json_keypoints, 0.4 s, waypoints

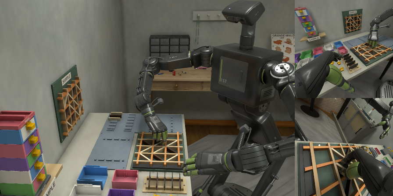R 447 -104 27, 2 6 -100, -12 99 5, 3, tips 15 38 124, 23 56 125, 7 56 125, -10 35 62, -21 39 53. L 533 272 146, -26 -46 -85, -70 70 -16, 96, tips 15 12 123, 21 -106 124, 4 -106 125, -13 -107 122, -28 -104 102. Base. Camera 1103 816 731, -50 -78 -38, -84 54 -2
{"right": {"points": [444.6, -111.1, 147.0, 448.2, -116.0, 26.6, 445.3, -93.0, 27.8], "thumb": [15.1, 37.7, 124.0], "index": [23.2, 55.9, 125.1], "middle": [6.6, 55.8, 125.5], "ring": [-9.6, 34.8, 62.4], "little": [-21.1, 39.4, 52.9]}, "left": {"points": [565.1, 327.1, 247.3, 492.9, 311.9, 136.4, 574.1, 231.2, 155.2], "thumb": [15.1, 12.0, 123.1], "index": [21.1, -105.7, 124.2], "middle": [4.0, -106.2, 125.3], "ring": [-12.5, -106.9, 121.5], "little": [-28.1, -104.4, 102.2]}, "base": [0.0, 0.0, 0.000]}

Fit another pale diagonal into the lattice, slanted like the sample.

{"right": {"points": [445.0, -111.2, 155.7, 449.2, -121.3, 35.0, 445.1, -87.8, 36.8], "thumb": [15.1, 32.0, 124.3], "index": [23.3, 61.5, 125.3], "middle": [6.9, 61.4, 125.7], "ring": [-9.6, 36.0, 61.8], "little": [-20.9, 39.5, 52.8]}, "left": {"points": [565.2, 327.2, 247.2, 493.0, 312.0, 136.2, 574.2, 231.3, 155.0]}}
